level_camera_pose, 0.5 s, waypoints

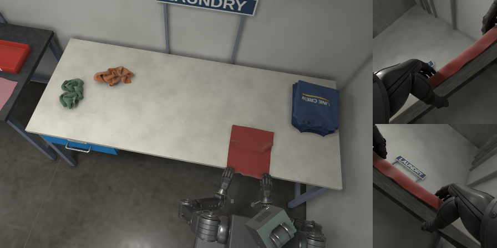R 500 1694 492, 1 33 94, 1 -94 33, 66, tips 12 1 104, 18 79 105, 3 79 106, -11 79 102, -23 80 90. L 308 1694 525, 33 34 88, -12 94 -32, 67, tips 13 0 105, 17 -79 105, 3 -79 105, -10 -79 102, -23 -79 90. Base. Camera 2467, 2 89 45, 100 -2 0
R625923373501533594501406533066t500500500i500500500m500500500r500500500l500500500 L577923381533534588488594468067t500500500i500500500m500500500r500500500l500500500 B500500500

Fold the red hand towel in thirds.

R626922376501518598500402518056t500506500i500495501m500496499r500492500l500494502 L578922385535518592493598484060t500496500i500501499m500503500r500505500l500505502
